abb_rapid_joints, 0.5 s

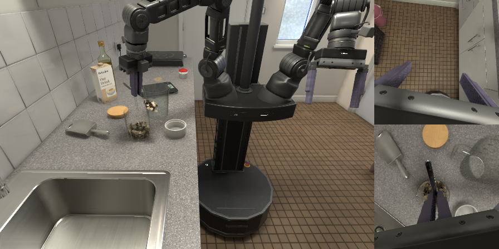R joints -58 28 -112 101 3 71 76, 329 -511 188, -12 -15 -98, -80 61 0, 8. L joints -74 6 -51 106 -22 55 20, 518 100 243, 41 -7 -91, -17 -99 0, 110. Torso joints 575. Camera 1066 -309 506, -85 -1 -53, -1 100 0
T_ROB_R: MoveAbsJ [-57.7,28.2,-111.7,100.9,3.5,70.7,75.8], vmax, fine, tool0;
T_ROB_R: g_MoveTo 7.8;
T_ROB_L: MoveAbsJ [-73.7,6.3,-51.3,105.6,-22.0,54.8,19.5], vmax, fine, tool0;
T_ROB_L: g_MoveTo 110.0;
Set_torso [574.8];

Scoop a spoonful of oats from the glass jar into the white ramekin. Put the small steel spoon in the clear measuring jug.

T_ROB_R: MoveAbsJ [-74.2,40.9,-117.0,120.4,0.2,57.4,71.9], vmax, fine, tool0;
T_ROB_R: g_MoveTo 0.1;
T_ROB_L: MoveAbsJ [-73.7,6.3,-51.2,105.5,-22.0,54.8,19.5], vmax, fine, tool0;
